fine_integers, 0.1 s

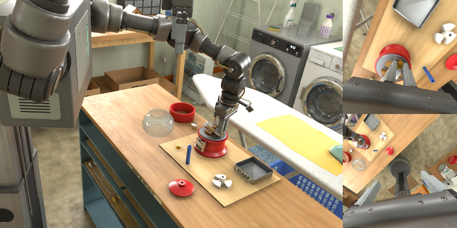R 379 -77 579, 0 0 -100, 0 -100 0, 110. L 630 230 133, -5 4 -100, -66 -75 0, 17. Base. Camera 283 -896 828, 11 87 -49, 99 -7 8
37882,-7747,57940,-31415,12,-3,11000,62972,22953,13290,-29228,11010,865,1661,0,0,0

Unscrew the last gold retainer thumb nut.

37932,-7734,57914,-31416,10,2,11000,63001,22984,13270,-30972,4845,907,2661,-7,1,1
